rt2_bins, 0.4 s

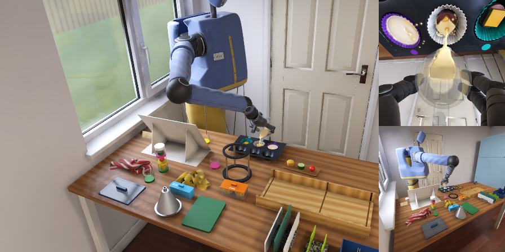R 464 50 104, -20 62 -76, -95 -31 0, 70, tips 0 -47 176, 15 47 178, -15 45 178. Base. Camera 1797 -1179 1132, -78 41 -47, 51 85 -10

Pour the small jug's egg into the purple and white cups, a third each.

0 129 128 127 133 129 128 161 128 128 128 128 128 128 128 128 128 128 128 128
